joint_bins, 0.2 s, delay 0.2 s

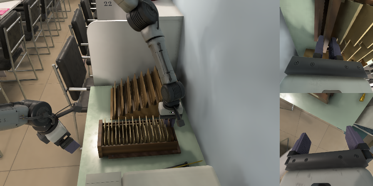R joints 56 17 -126 100 30 -38 30, 275 10 197, 2 39 -92, 100 -5 0, 94. L joints 27 41 -70 56 63 -45 -21, 405 417 84, 0 0 -100, -63 -78 0, 18. Torso joints 682. Base. Camera 800 -163 780, -56 56 -61, 70 71 1

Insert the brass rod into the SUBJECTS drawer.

128 128 128 128 128 128 128 255 120 141 130 165 108 122 171 58 128 128 128 128
